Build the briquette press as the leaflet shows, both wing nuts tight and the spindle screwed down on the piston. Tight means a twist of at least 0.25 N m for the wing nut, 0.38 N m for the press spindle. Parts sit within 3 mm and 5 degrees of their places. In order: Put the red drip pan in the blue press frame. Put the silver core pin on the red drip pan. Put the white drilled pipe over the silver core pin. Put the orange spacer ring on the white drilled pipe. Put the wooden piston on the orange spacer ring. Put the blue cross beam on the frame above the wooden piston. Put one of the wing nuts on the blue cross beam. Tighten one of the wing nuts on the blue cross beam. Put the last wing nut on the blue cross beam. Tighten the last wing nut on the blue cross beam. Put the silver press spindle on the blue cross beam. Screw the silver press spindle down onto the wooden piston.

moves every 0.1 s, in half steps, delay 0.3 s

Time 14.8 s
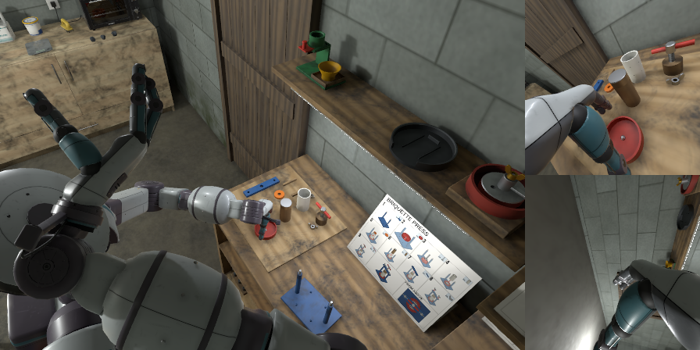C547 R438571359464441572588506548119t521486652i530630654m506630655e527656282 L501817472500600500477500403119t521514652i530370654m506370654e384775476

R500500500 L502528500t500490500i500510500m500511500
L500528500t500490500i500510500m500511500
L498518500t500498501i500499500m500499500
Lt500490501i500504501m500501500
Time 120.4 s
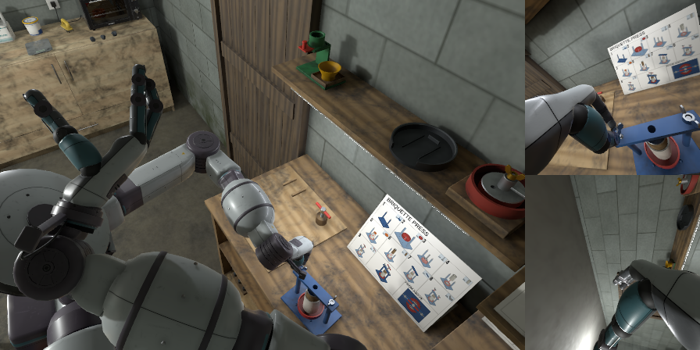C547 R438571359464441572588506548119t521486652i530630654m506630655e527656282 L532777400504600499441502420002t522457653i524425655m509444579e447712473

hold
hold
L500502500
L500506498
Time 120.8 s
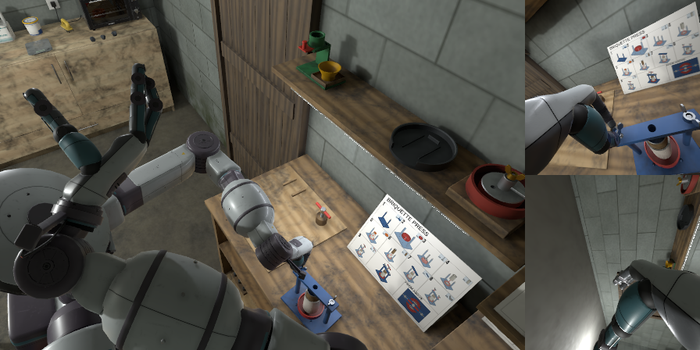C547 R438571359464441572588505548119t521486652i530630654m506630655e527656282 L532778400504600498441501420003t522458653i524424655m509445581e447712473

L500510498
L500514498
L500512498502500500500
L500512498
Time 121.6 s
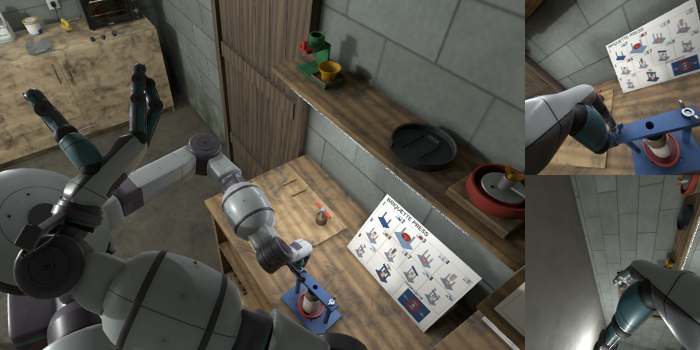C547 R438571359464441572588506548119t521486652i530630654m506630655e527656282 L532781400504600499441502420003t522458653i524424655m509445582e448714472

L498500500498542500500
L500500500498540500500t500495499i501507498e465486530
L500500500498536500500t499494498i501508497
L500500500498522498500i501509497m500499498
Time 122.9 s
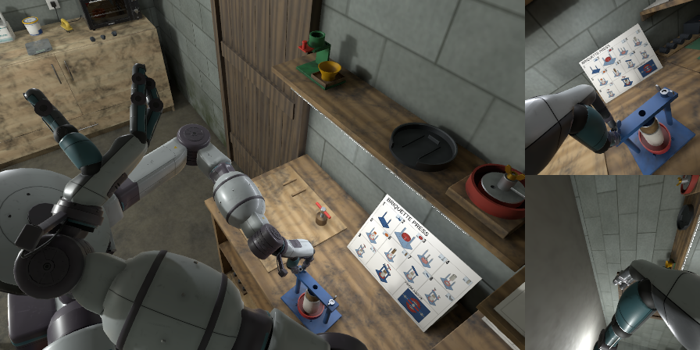C547 R438571359464441572588506548119t521486652i530630654m506630655e527656282 L532782400504600497413502451002t523457653i524424655m509444579e438710480

Lt500502500i499498500
Lt500506500i499495499m500501502
Lt499510500i499491499m500500502
Lt499512500i499490499m500502506
Lt499513500i499490500m500500507
Lt499510500m499500508
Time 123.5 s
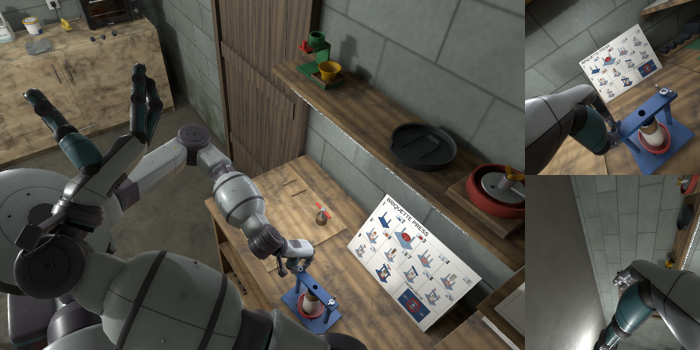C547 R438571359464441572588506548119t521486652i530630654m506630655e527656282 L532782400504600497413502451006t523459653i523421655m509444580e438710480

Lm499500507
hold
Lm500500502
hold
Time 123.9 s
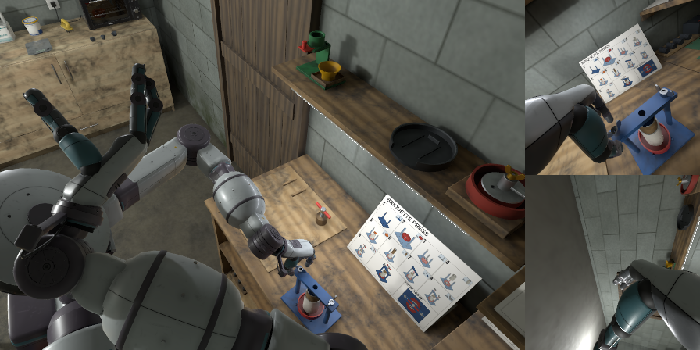C547 R438571359464441572588506548119t521486652i530630654m506630655e527656282 L532782400504600497413502451028t522475653i522408655m509445588e438710480

L500498500500500502500
hold
hold
L500498498502500502500
L502494496506500505500
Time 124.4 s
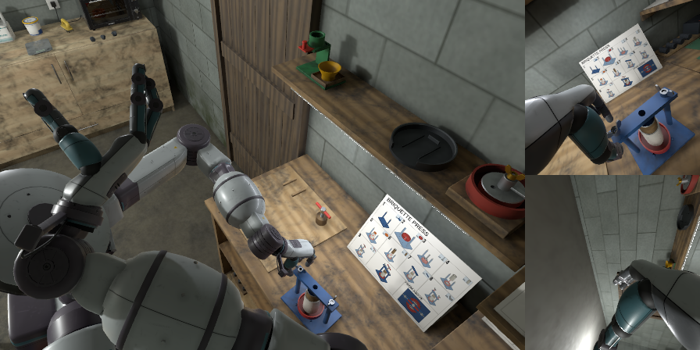C547 R438571359464441572588506548119t521486652i530630654m506630655e527656282 L532782400503600497413502451031t521477653i522407655m508446593e438710480

L501492488506500505500
L496496477502502504500
L489500469500504502500
L486502462500506500500e515498488
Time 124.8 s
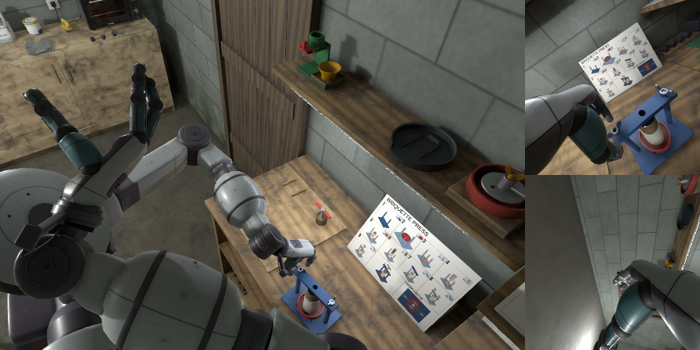C547 R438571359464441572588506548119t521486652i530630654m506630655e527656282 L532781400502600498413501451031t521477653i522407655m508446593e439709480

L474500465500506500500e509496493
L461500474500508500500e498496502
L449502491500508500500
L448500513500508500500i500505499
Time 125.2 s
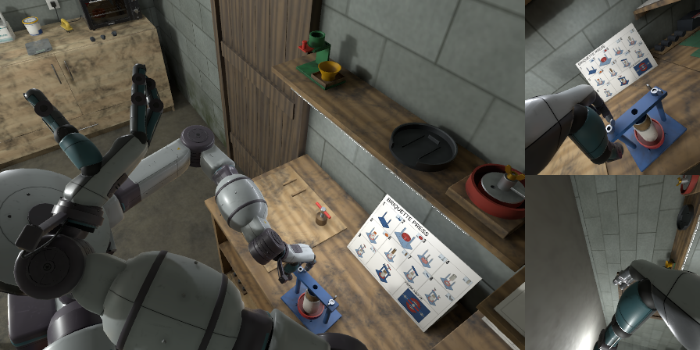C547 R438571359464441572588506548119t521486652i530630654m506630655e527656282 L531780395500600500412500452031t521477653i522407655m508446593e442709477

L462500536500508500500i500506499
L480500554500508502500i499506499
L508502555500508502500i499503500e459488528
L533502546500508500500e478488516
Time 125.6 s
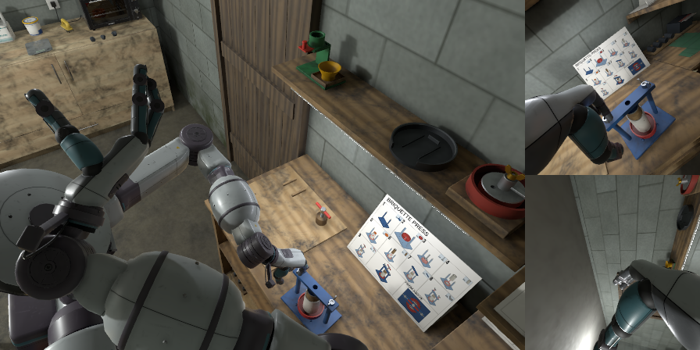C547 R439571359464441572588506548119t521486652i530630654m506630655e527656282 L522781392501600500409501458032t521477653i522404655m508445593e439708480

L548502521500508500500i499498501e502492498
L553504496500506502500i498496501e522500486
L541500472500506500500i498495501e533500477
L521502456500508500500i498495500e533502477
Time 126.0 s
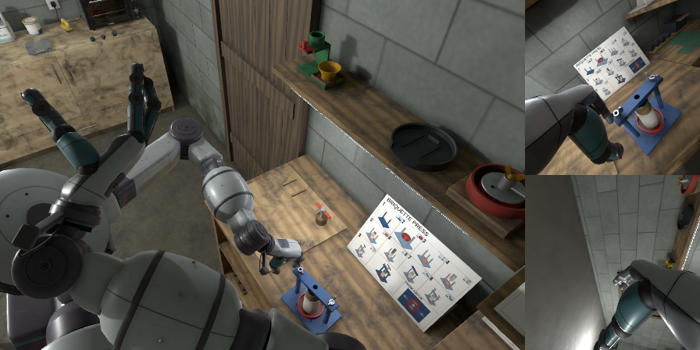C547 R437571359464441572588505548119t521486652i530630654m506630655e527656282 L521780400500600500407500463029t521478653i522412654m508445593e431707485

L491500453498510500500i499496500e520504486
L468498460498510500500e504502498
L452498483500508498500e483500512
L447500506500508498500i500504499e463500524
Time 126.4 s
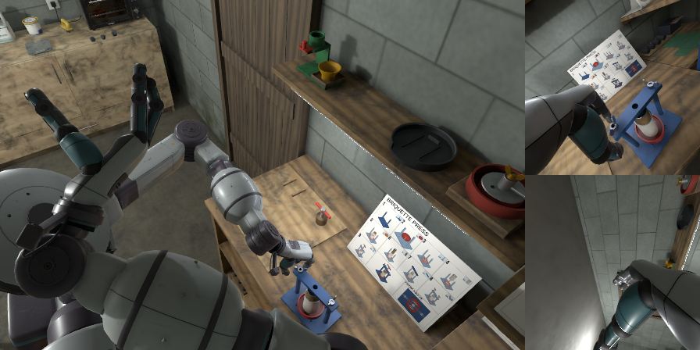C547 R438571359464441572588506548119t521486652i530630654m506630655e527656282 L529781397500600500405500468031t521477653i521407655m508445593e436707482

L460500532500508500500i500506499e450496533
L476504552500508502500i500507499e444494536
L502502557500508502500e455492529
L527500551500506500500i499503500e472492517
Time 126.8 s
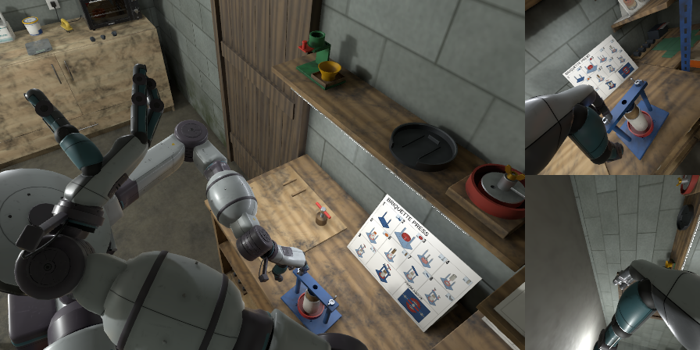C547 R438571359464441572588506548119t521486652i530630654m506630655e527656282 L523781392501600500404501473034t521477653i521401655m508445593e434707483

L545504529500506502500e502496500
L554504504500508502500i498498500e521498488
L545504477500508500500i498495500e534500480
L527502459500508500500i498494500e535502478
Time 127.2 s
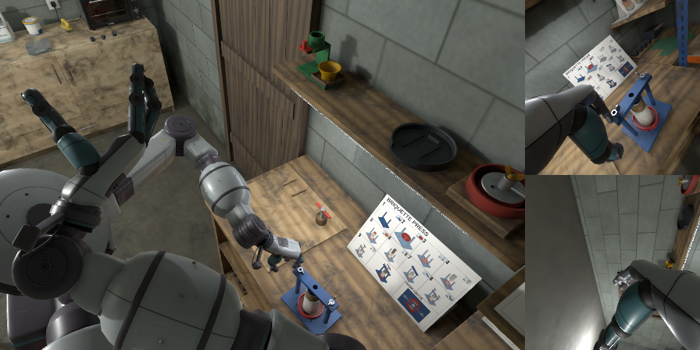C547 R437571359464441572588505548119t521486652i530630654m506630655e527656282 L521781402501600500402501480029t521478653i522411654m508445593e426706488

L499500454500508500500i498495500e524502484
L474498457500508500500i498497500e509502495
L454500477500508498500i499500500e487502511
L448502500498510500500i499503500e465500522
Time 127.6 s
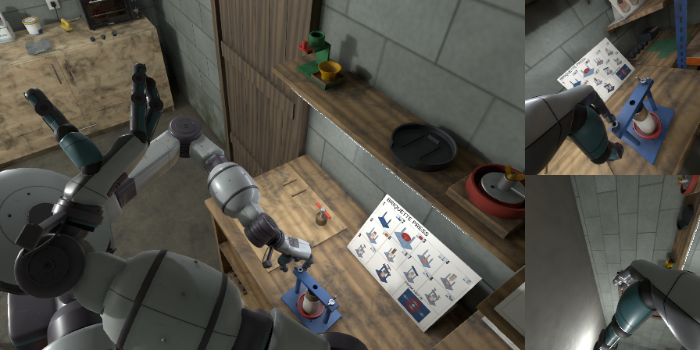C547 R438571359464441572588506548119t521486652i530630654m506630655e527656282 L529781399500600500401500486030t521477653i522408654m508445593e431705485

L455502527498510500500i500505500e450496531
L471500547500508500500i500507500
L496502554500508502500i500507500
L523502551500506502500i499505500
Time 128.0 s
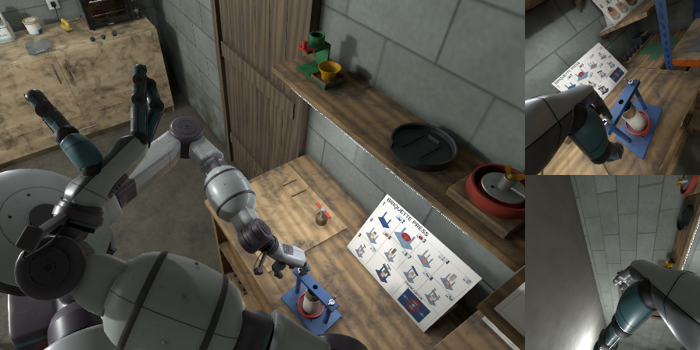C547 R438571359464441572588506548119t521486652i530630654m506630655e527656282 L522781394500600500400500491034t521477653i521401655m508445593e430706486

L545502533500506500500
L553502510500508500500i499499500
L548502483500508500500i498496500e536494480
L534502463500508500500i498494500e541494476
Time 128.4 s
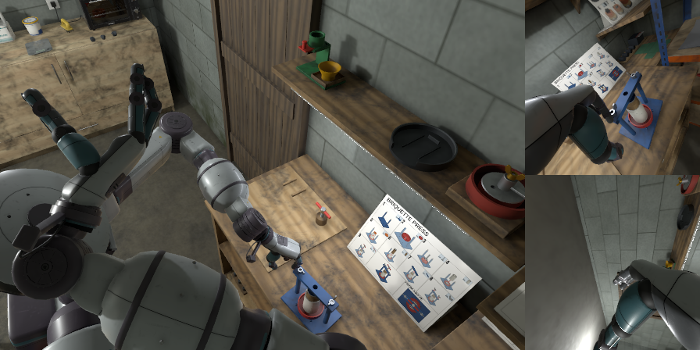C547 R437571359464441572588505548119t521486652i530630654m506630655e527656282 L520781403500600500400500498029t521478653i522410655m508445593e422704491

L507500454500508500500i498494500
L481502454500508500500i498496499
L461500470500508500500
L449500493500508500500
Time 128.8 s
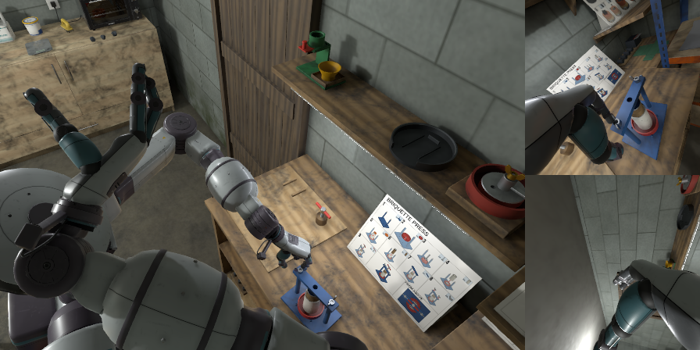C547 R438571359464441572588506548119t521486652i530630654m506630655e527656282 L528781403500600500400500502029t521477653i522411655m508445593e427703488

L454500521498508500500i499504500e453492525
L466500541498510500500i500506500
L490500553500510502500i500507500
L516502554500508502500i500506500
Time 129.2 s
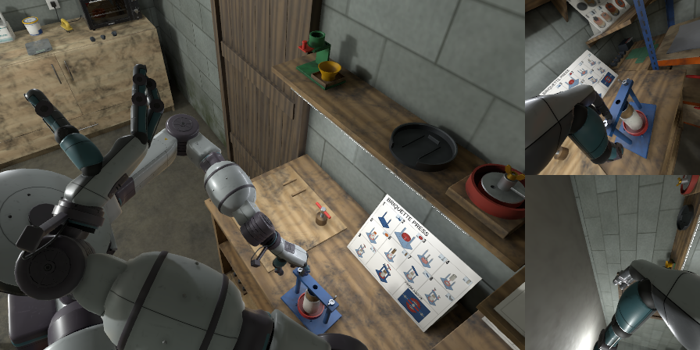C547 R438571359464441572588506548119t521486652i530630654m506630655e527656282 L523782396500600500400500509034t521477653i521401654m508445593e427704488

L540502538500506500500i499504500
L555502516500506500500i499501500
L549502493500506500500
L537502478500506500500i498496500e538494482
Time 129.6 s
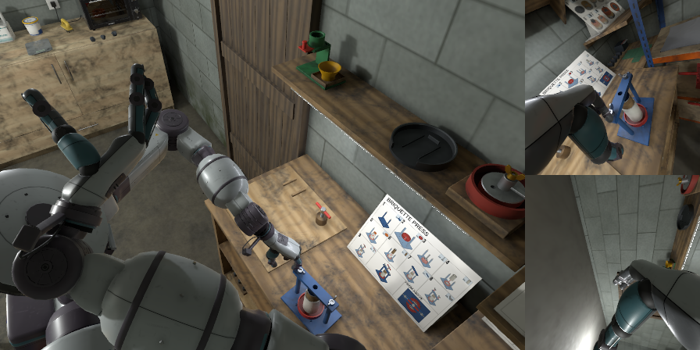C547 R438571359464441572588505548119t521486652i530630654m506630655e527656282 L519782403500600500401500515031t521478653i522407654m508445593e418702492

L519502470500506500500i498494500
L507500473i498494500
L500498482500502500500i498496500
hold
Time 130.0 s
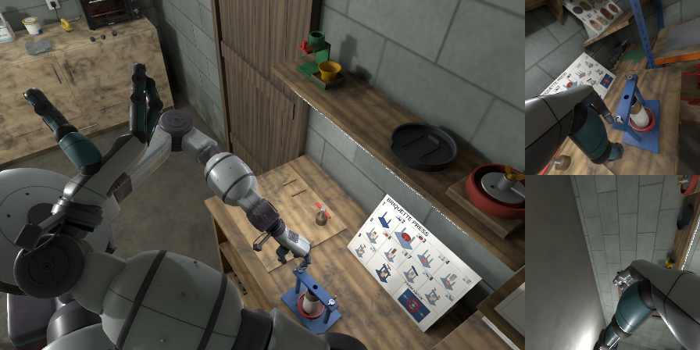C547 R438571359464441572588506548119t521486652i530630654m506630655e527656282 L527782405500600500402500519028t521478653i522412654m508445593e423702490

Li499499500
hold
hold
Li499501500
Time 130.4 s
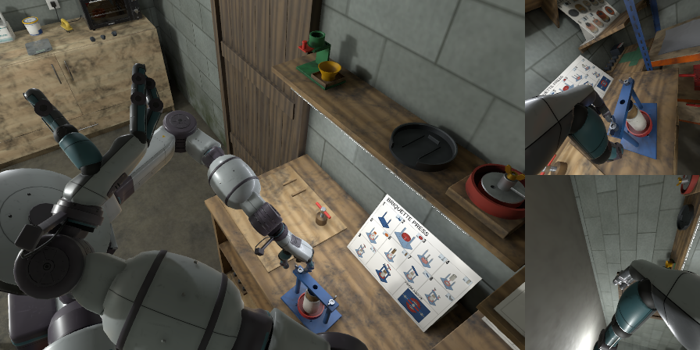C547 R438571359464441572588505548119t521486652i530630654m506630655e527656282 L529782401500600500402500522031t521477653i521405655m508445593e426702489

hold
Li499502500
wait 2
Li499503500
hold
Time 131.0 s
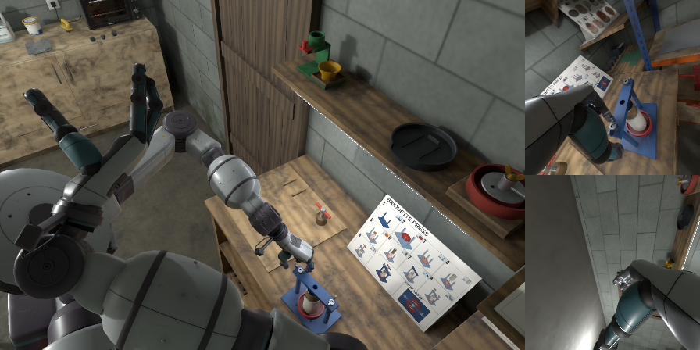C547 R438571359464441572588506548119t521486652i530630654m506630655e527656282 L529782401500600500402500522031t521477653i521405655m508445593e426702489

hold
hold
Li500503499
hold
Li500503499
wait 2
Li500503500
